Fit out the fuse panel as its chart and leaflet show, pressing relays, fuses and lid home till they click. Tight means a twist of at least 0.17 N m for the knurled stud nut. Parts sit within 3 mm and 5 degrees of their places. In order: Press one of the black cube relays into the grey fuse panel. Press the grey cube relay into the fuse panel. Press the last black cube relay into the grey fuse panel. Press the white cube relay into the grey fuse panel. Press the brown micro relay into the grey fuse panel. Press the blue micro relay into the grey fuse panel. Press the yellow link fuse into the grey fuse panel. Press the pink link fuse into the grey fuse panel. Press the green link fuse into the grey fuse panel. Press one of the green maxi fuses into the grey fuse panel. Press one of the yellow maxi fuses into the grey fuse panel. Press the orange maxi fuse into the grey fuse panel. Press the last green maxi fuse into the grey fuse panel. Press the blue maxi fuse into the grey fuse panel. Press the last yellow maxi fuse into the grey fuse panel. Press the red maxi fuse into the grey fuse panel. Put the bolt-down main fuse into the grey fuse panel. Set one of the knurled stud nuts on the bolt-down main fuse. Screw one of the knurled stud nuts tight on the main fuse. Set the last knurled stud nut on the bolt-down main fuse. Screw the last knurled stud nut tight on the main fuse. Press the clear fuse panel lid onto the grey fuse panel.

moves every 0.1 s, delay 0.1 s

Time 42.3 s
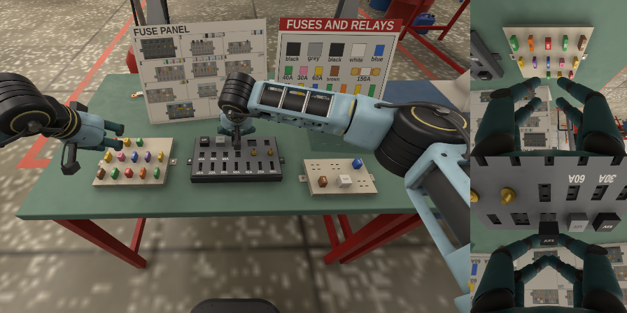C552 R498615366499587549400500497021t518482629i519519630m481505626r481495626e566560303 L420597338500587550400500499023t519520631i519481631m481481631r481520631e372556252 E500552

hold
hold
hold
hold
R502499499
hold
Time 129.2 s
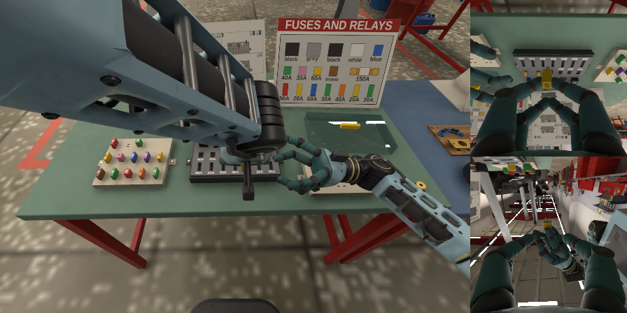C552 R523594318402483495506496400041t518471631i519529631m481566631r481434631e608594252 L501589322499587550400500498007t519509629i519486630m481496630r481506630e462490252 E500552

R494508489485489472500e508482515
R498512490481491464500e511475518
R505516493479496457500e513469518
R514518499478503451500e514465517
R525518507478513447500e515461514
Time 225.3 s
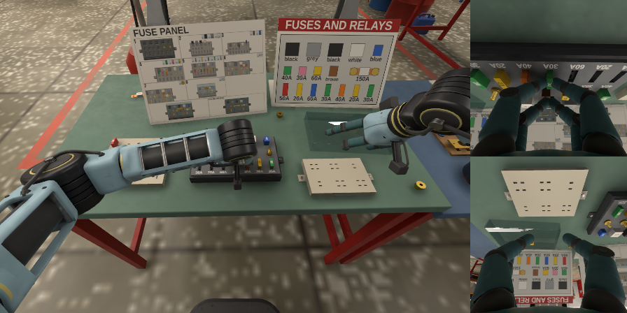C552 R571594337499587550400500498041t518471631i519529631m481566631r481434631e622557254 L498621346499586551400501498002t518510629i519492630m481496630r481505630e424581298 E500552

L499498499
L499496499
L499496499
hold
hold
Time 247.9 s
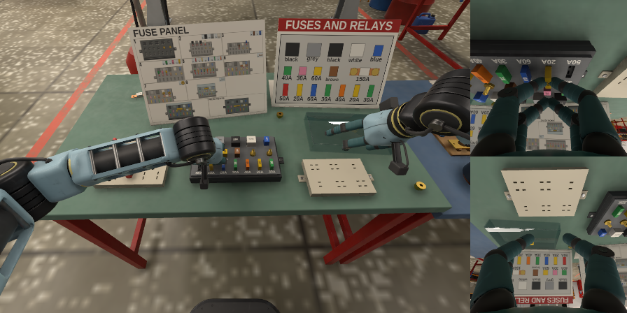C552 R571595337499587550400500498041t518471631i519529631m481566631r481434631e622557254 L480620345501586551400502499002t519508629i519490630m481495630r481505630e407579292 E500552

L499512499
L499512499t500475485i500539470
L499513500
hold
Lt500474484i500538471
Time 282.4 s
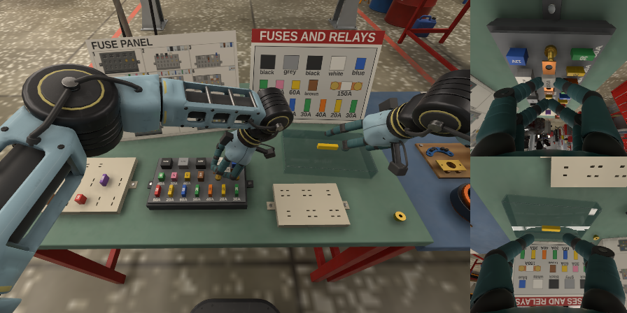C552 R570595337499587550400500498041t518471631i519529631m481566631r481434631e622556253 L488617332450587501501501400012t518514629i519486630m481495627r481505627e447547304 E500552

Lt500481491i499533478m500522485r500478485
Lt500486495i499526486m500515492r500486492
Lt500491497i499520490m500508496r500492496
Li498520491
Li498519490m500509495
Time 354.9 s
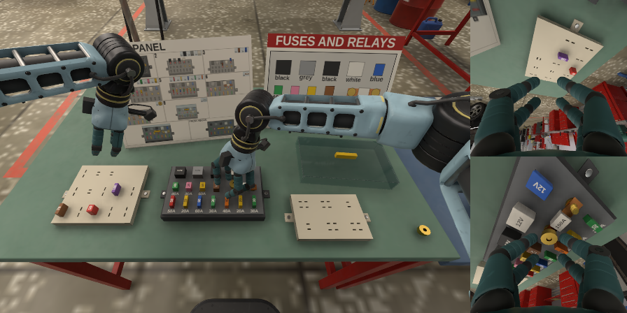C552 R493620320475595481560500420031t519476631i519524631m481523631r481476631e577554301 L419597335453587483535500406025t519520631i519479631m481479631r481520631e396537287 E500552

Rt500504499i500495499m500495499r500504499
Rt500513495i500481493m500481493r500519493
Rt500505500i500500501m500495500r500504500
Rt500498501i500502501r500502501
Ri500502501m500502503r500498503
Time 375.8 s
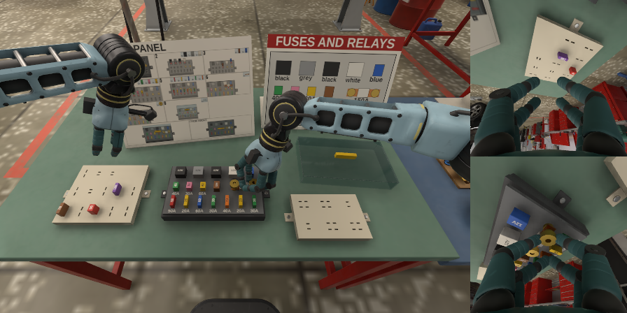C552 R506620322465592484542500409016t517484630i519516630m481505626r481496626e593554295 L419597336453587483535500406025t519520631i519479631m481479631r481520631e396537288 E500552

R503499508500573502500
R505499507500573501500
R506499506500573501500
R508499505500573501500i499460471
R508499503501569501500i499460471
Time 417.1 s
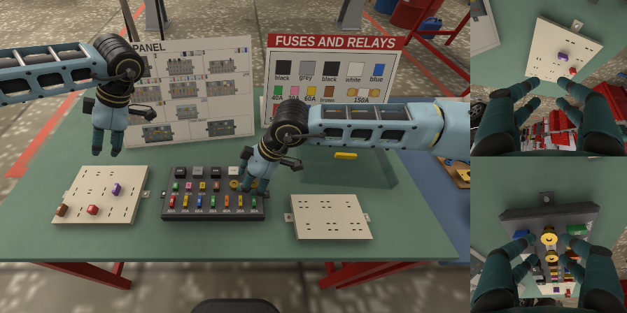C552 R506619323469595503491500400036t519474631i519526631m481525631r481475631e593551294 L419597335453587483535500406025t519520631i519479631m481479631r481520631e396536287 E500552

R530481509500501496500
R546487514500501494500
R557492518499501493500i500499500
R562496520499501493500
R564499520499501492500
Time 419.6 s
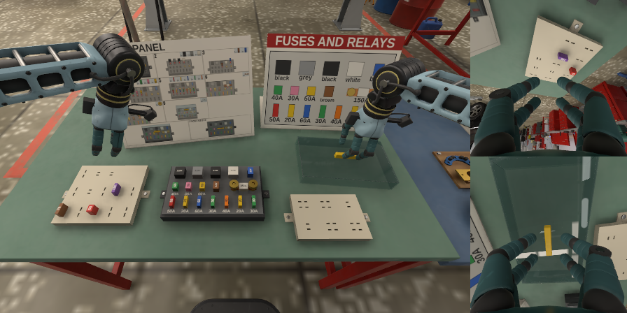C552 R580618349500600500489500401035t519474631i519526631m481526631r481474631e609550279 L419597335453587483535500406025t519520631i519479631m481479631r481520631e395536287 E500552

R499521500500497500500
R500515499
hold
hold
hold
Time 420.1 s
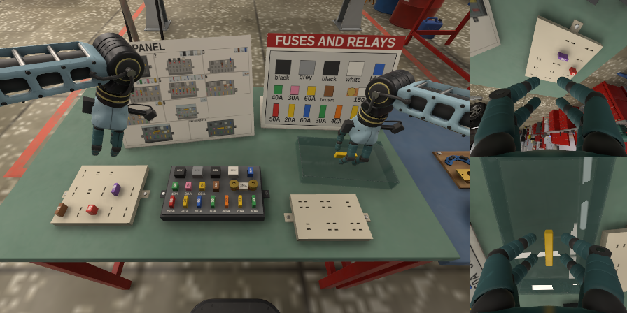C552 R580623349500600499492499400035t519474631i519526631m481526631r481474631e609550280 L419597335453587483535500406025t519520631i519479631m481479631r481520631e395536287 E500552

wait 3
R499499499i500501499
hold
hold
Rt500505500i500496500m500495500r500505500
hold
Rt500505500m500495500r500505500
Rt500505500i500496500m500495500r500505500
Rt500505500i500496500m500495500r500505500
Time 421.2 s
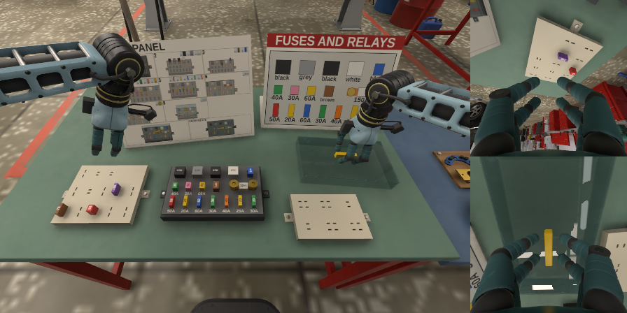C552 R579623349500600499492499400027t519479631i519523631m481521631r481479631e609550280 L419597335453587483535500406025t519520631i519479631m481479631r481520631e395536287 E500552

Rt500505500i500496500m500495500r500505500
Rt500505500i500496500m500495500r500505500
Rt500505500i500496500m500495500r500505500
Rt500505500i500496500m500495500r500505500
Rt500505500i500496500m500495500r500505500
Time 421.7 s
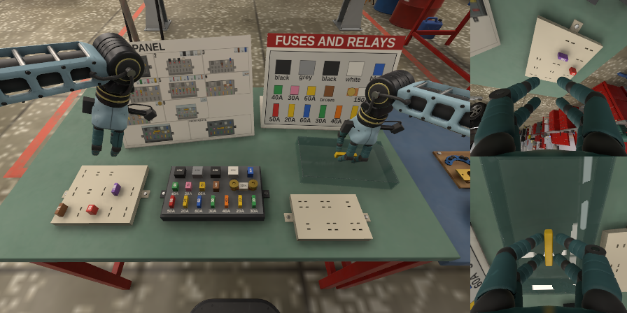C552 R579623349500600499492499400014t519487631i519517631m481514631r481486631e609550280 L419597335453587483535500406025t519520631i519479631m481479631r481520631e395536287 E500552

R499500499t500500499i500496500m500499500r500505500
Ri500496501r500499500
Rt500499499i500496500
Rt500512495i500486493m500483492r500517492
Rt500523489i500472483m500468481r500533480
Rt500530482i500462471m500459469r500542468
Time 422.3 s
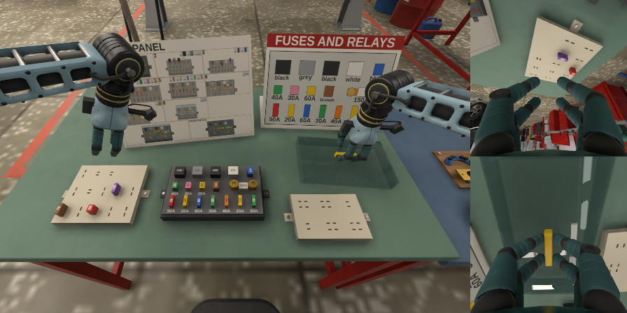C552 R579623349500600499492499400007t519489630i519512631m481512631r481489631e609550280 L419597335453587483535500406025t519520631i519479631m481479631r481520631e395536287 E500552

Rt500528483m500460470r500540469
hold
R500493498
R500482498
R500467499
R499454499
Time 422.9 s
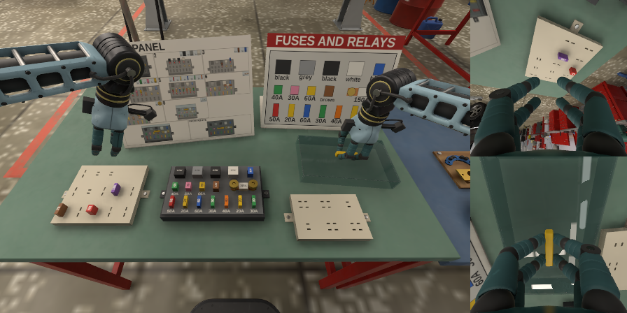C552 R579619349500600500492500400005t519490630i519512630m481512631r481490631e609549279 L419597335453587483535500406025t519520631i519479631m481479631r481520631e395536287 E500552

R492452497
R478458493500499500500
R463471489
R452484486
R446492485499499500500
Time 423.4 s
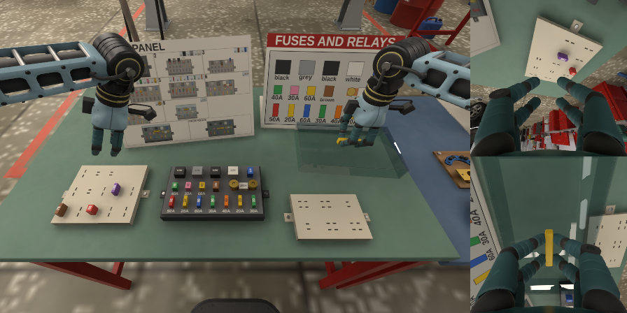C552 R570605347501600500492500400005t519490630i519512630m481511631r481490631e608545280 L419597335453587483535500406025t519520631i519479631m481479631r481520631e395536287 E500552

R443497484499498500500e484493516
R442498483
R442499483
R442499483500499501500
R442499483500498501500
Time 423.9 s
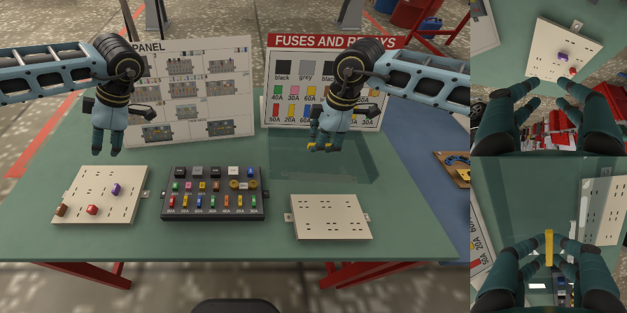C552 R548605340501600499494499400005t519490630i519512630m481511631r481490631e601542286 L419597335453587483535500406025t519520631i519479631m481479631r481520631e395536287 E500552

R442499483
R442499483
R442499483499499500500
R443499483
R443498483500498501500t500526485i500462471e462495519
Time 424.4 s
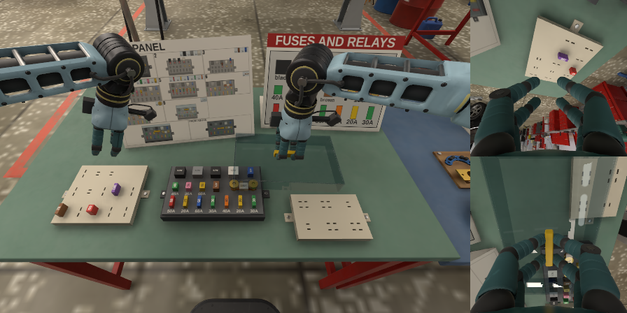C552 R523605334501600499496499400005t519490630i519512630m481511631r481490631e590541295 L419597335453587483535500406025t519520631i519479631m481479631r481520631e396536287 E500552

R443498483500498501500
R443498483
R443499483
R443499483500499501500
R443499483500498501500
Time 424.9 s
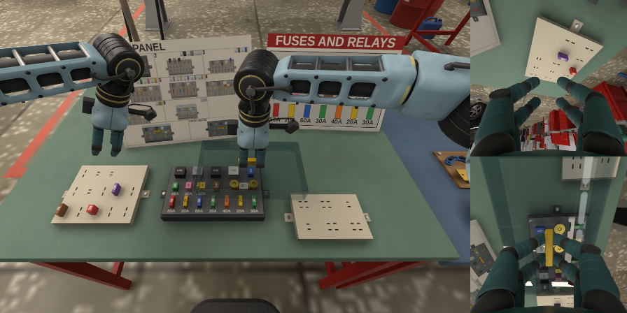C552 R502605328501600499498499400005t519490630i519512630m481511631r481490631e573540301 L419597335453587483535500406025t519520631i519479631m481479631r481520631e396536287 E500552

R446502484
R450508485
R462515488500499501500
R477520492
R491519496
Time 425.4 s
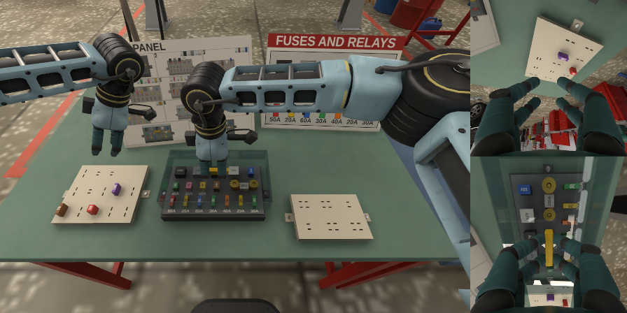C552 R484609323501600498500498400005t519490630i519512630m481511631r481490631e557543304 L419597335453587483535500406025t519520631i519479631m481479631r481520631e396536287 E500552

R498513499
hold
R501501499
hold
hold
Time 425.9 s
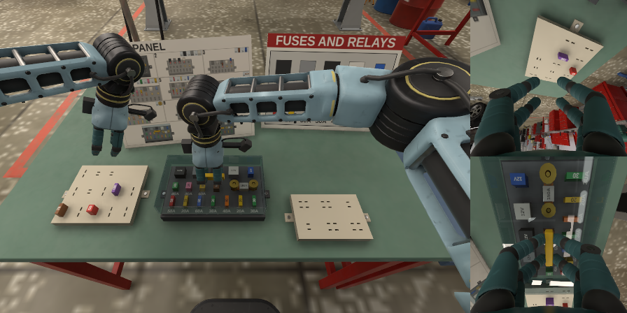C552 R483612323500600498500498400005t519490630i519512630m481511631r481490631e556544304 L419597335453587483535500406025t519520631i519479631m481479631r481520631e396536287 E500552

Ri500462470
hold
R502498499
R503498499
hold
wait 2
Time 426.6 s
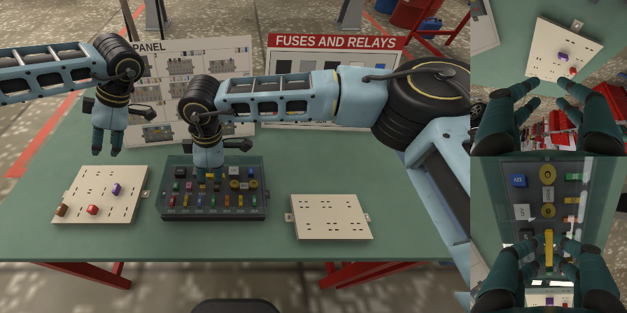C552 R483612323500600498500498400005t519490630i519512630m481511631r481490631e557544304 L419597335453587483535500406025t519520631i519479631m481479631r481520631e396536287 E500552

R501499499
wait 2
R501501499501500500500
R501504498502499500500
R500505498
R500505498
R501504499
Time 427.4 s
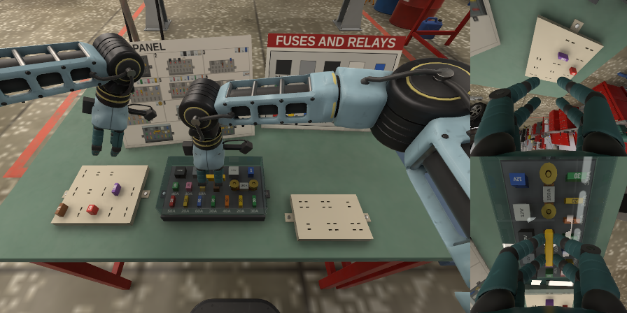C552 R483614323500600500501500400005t519490630i519512630m481511631r481490631e556545304 L419597335453587483535500406025t519520631i519479631m481479631r481520631e396536287 E500552

R501505499
R501505499
R501505499
hold
hold
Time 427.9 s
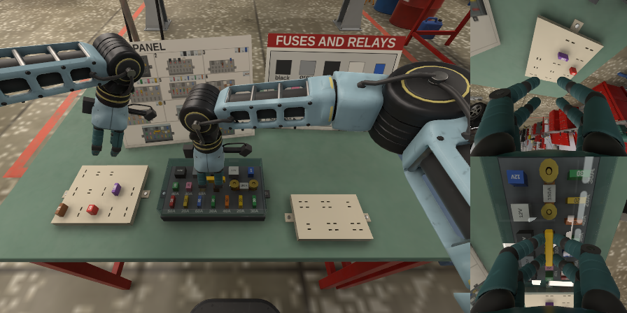C552 R483616323500600500501500400005t519490630i519511630m481511631r481490631e556546304 L419597335453587483535500406025t519520631i519479631m481479631r481520631e396536287 E500552

R501501499
hold
Rt500525485i500461469
hold
R501502499
R501505499
R501507499
R501510499
R501511499
R501513499t500527483i500463472
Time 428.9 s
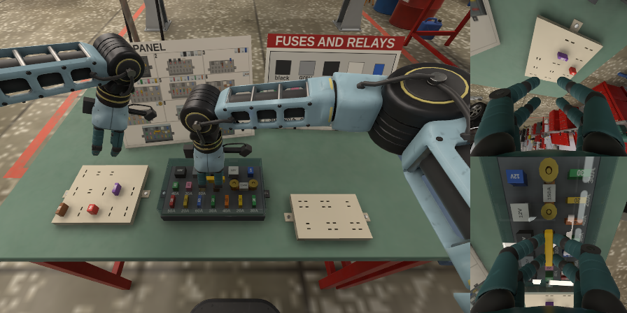C552 R483617324499600500501500400005t519490630i519511630m481511630r481490630e556546305 L419597335453587483535500406025t519520631i519479631m481479631r481520631e396537288 E500552

R501513499
hold
R501510499
R501505499
R501501499
R501497499
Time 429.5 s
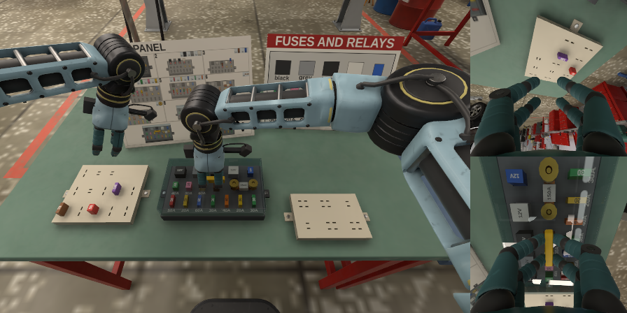C552 R483616323500600500501500400005t519490630i519511630m481511630r481490630e556546305 L419597336453587483535500406025t519520631i519479631m481479631r481520631e396537288 E500552

R501495499
hold
hold
hold
Rt500515493i500479489m500477488r500522488
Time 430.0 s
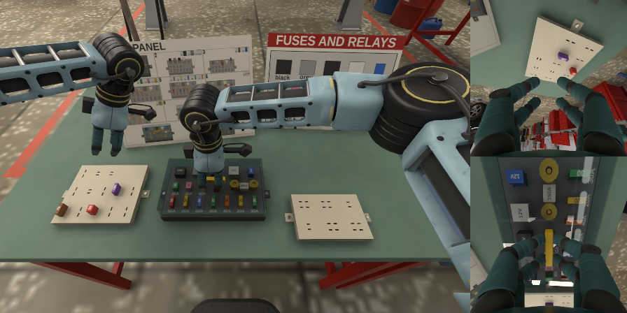C552 R483616323500600500501500400005t519490630i519512630m481512631r481490630e556546304 L419597335453587483535500406025t519520631i519479631m481479631r481520631e396536287 E500552

Rt500501500i500500499m500500499r500501500
Rt500498500i500502500m500502500r500498500
Rt500496500i500503500m500504500r500496500
Rt500489500i500509500m500509500r500488500
Rt500485500i500514500m500513500r500485500
Rt500489500i500510500m500510500r500488500
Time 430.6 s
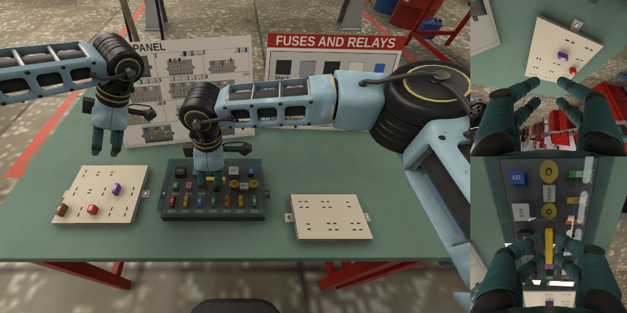C552 R483615323500600500501500400025t519480631i519521631m481521631r481480631e556545304 L419597335453587483535500406025t519520631i519479631m481479631r481520631e396536287 E500552

R501501499m500505500r500494500
hold
Rt500500501
hold
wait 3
R501494499
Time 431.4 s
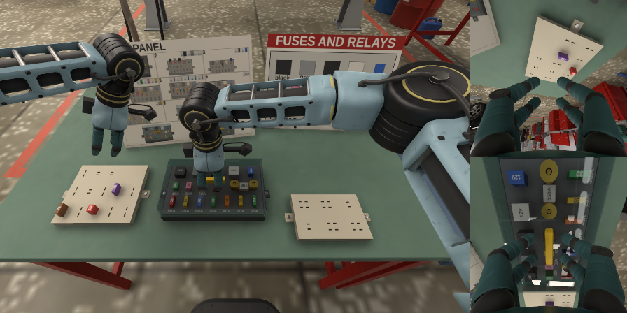C552 R483615323500600500501500400036t519474631i519526631m481526631r481474631e556545304 L419597335453587483535500406025t519520631i519479631m481479631r481520631e396536287 E500552

R501483499
R507471497
R516462494
R531463490
R545470485
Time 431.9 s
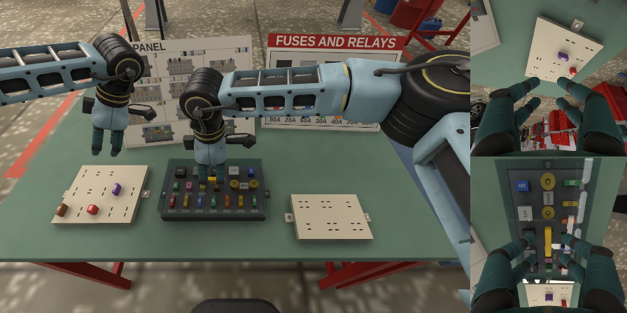C552 R487605322500600500501500400036t519474631i519526631m481526631r481474631e562540303 L419597335453587483535500406025t519520631i519479631m481479631r481520631e396536287 E500552

R557479482e556485487
R563484480
R565487479
R565487479
R564488480
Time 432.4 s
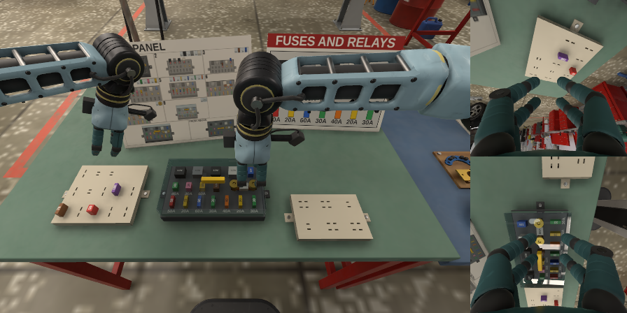C552 R510598315499600501501501400036t519474631i519526631m481526631r481474631e585536296 L419597335453587483535500406025t519520631i519479631m481479631r481520631e396536287 E500552

R562488480
R556489482
R548490484
R535493488
hold
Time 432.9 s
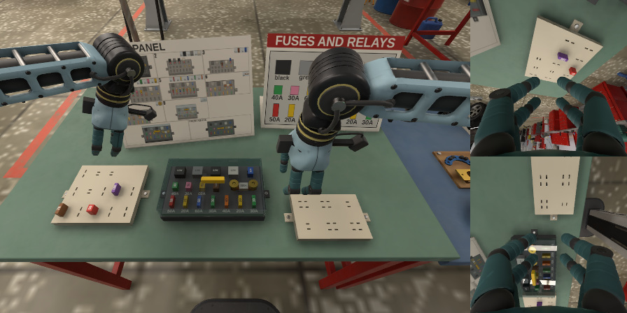C552 R531594309499600501501501400036t519474631i519526631m481526631r481474631e604537283 L419597335453587483535500406025t519520631i519479631m481479631r481520631e395536287 E500552

R509499496
hold
hold
hold
hold
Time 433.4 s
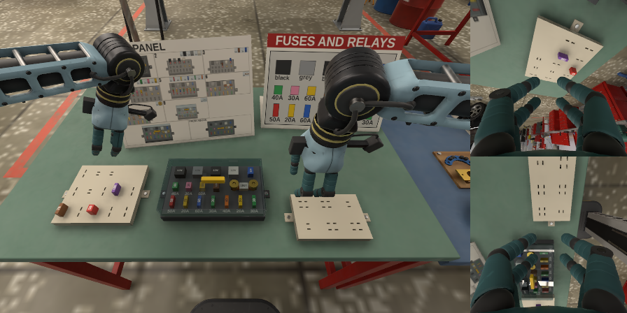C552 R533594308500600500501500400036t519474631i519526631m481526631r481474631e605538282 L419597335453587483535500406025t519520631i519479631m481479631r481520631e396536287 E500552

hold
R500499499
hold
hold
hold
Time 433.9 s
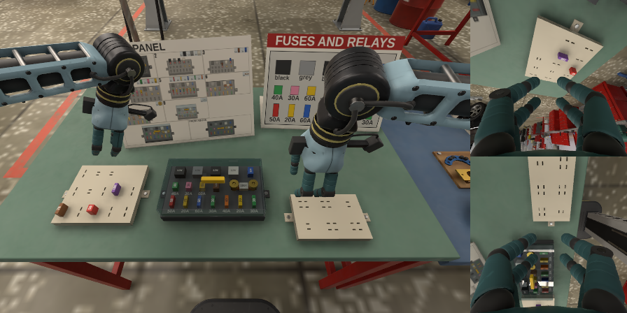C552 R533594308500600500501500400036t519474631i519526631m481526631r481474631e605538282 L419597335453587483535500406025t519520631i519479631m481479631r481520631e396536287 E500552

R500500499
done
